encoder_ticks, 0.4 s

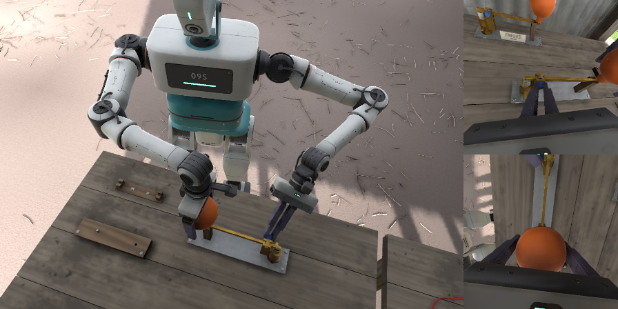R joints 93 -4 -83 61 -91 98 -11, 502 60 140, 0 0 -100, 97 -24 0, 109. L joints 40 79 -48 122 -113 42 -136, 512 266 99, 63 -37 -68, -17 -92 34, 13. Torso joints 336. Base. Camera 862 163 972, -58 -4 -81, -12 99 4
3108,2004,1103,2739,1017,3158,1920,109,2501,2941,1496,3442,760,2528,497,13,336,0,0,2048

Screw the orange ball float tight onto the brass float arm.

3109,2006,1101,2740,1022,3154,1346,109,2501,2940,1496,3441,758,2527,498,0,336,0,0,2048
